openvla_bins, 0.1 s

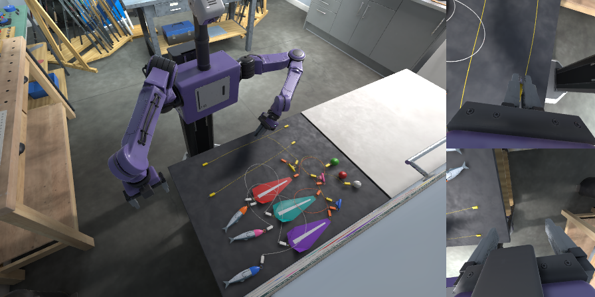R -242 159 700, -1 59 81, -83 44 -33, 94. L 186 -71 1126, -50 72 47, -52 -69 50, 11. Base. Camera 934, 1 -59 -81

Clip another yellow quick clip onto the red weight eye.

128 128 128 128 128 128 255 128 126 125 128 128 128 0 128 128 128
